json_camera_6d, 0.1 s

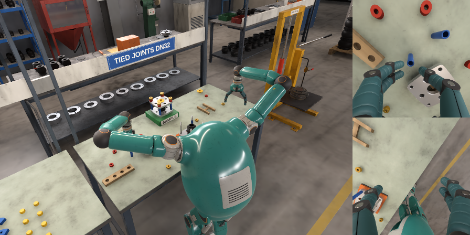R 422 -114 1688, 5 82 57, 96 12 -26, 121, tips 0 -70 145, 12 68 146, -12 68 147. L -295 188 1548, 6 81 58, 7 -58 81, 30, tips 0 24 146, 12 -23 147, -12 -23 146. Base. Camera 1111, -5 -82 -57
{"right": {"position": [0.422, -0.114, 1.688], "rotation": [0.277, -0.559, 0.782, 0.959, 0.116, -0.257], "gripper": 0.121, "thumb": [0.000, -0.070, 0.145], "index": [0.012, 0.068, 0.146], "middle": [-0.012, 0.068, 0.147]}, "left": {"position": [-0.295, 0.188, 1.548], "rotation": [-0.996, 0.002, 0.092, 0.073, -0.582, 0.810], "gripper": 0.030, "thumb": [0.000, 0.024, 0.146], "index": [0.012, -0.023, 0.147], "middle": [-0.012, -0.023, 0.146]}, "base": [0.000, 0.000, 0.000]}

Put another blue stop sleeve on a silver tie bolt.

{"right": {"position": [0.423, -0.114, 1.688], "rotation": [0.277, -0.559, 0.782, 0.959, 0.116, -0.257], "gripper": 0.120, "thumb": [0.000, -0.069, 0.145], "index": [0.012, 0.068, 0.147], "middle": [-0.012, 0.068, 0.147]}, "left": {"position": [-0.302, 0.200, 1.558], "rotation": [-0.996, 0.001, 0.091, 0.074, -0.582, 0.809], "gripper": 0.030, "thumb": [0.000, 0.024, 0.146], "index": [0.012, -0.023, 0.147], "middle": [-0.012, -0.023, 0.147]}, "base": [0.000, 0.000, 0.000]}
